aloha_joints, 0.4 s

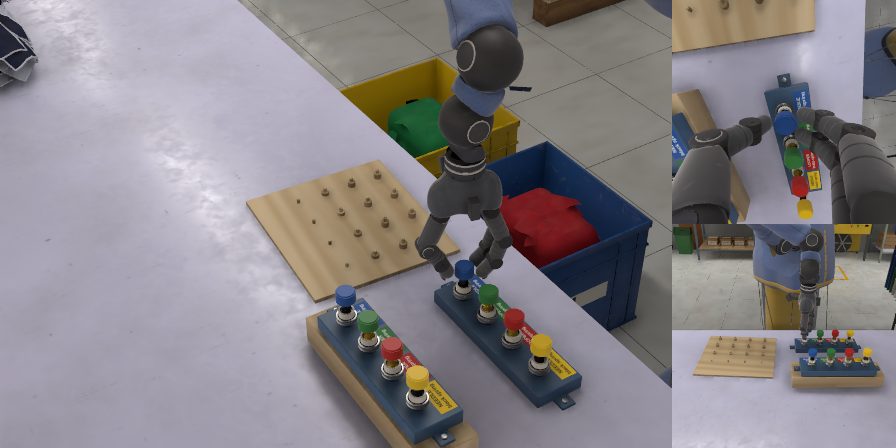R joints -19 127 8 121 -59 22 10, 580 -523 996, 0 1 -100, -59 80 1, 31, tips 0 -27 176, 15 26 178, -15 26 179. Torso joints 627. Base. Camera 1848 -162 2124, -71 -32 -62, -38 92 -4
[-0.339, 2.214, 0.147, 2.117, -1.024, 0.385, 0.179, 0.20, 0.000, -0.027, 0.176, 0.015, 0.026, 0.178, -0.015, 0.026, 0.179, 0.627, 0.000, 0.000, 0.000]

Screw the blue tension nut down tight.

[-0.327, 2.263, 0.094, 2.123, -0.949, 0.397, -0.593, 0.20, 0.000, -0.027, 0.176, 0.015, 0.026, 0.178, -0.015, 0.026, 0.178, 0.627, 0.000, 0.000, 0.000]
